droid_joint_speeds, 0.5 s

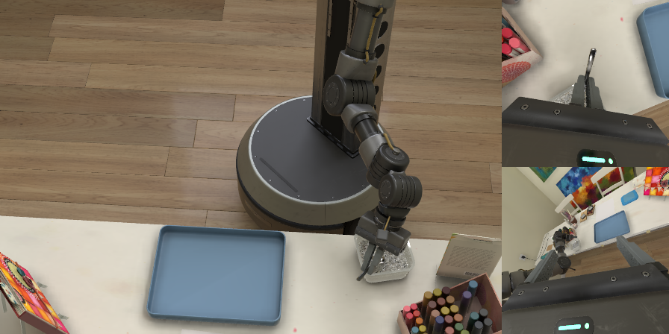R joints 78 34 -52 140 -63 -22 -34, 445 -13 505, 39 83 -40, 74 -54 -40, 110. L joints 28 8 68 81 -7 -81 -49, 478 649 82, 48 12 -87, 25 -97 0, 6. Torso joints 821. Camera 1280 1242 1754, -37 -47 -80, -76 65 -3

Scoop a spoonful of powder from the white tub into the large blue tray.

[0.00, 0.00, 0.00, 0.00, 0.00, 0.00, 0.00, 0.00, 0.04, -0.12, 0.37, 0.07, -0.21, 0.06, -0.18, 1.00, 0.000]
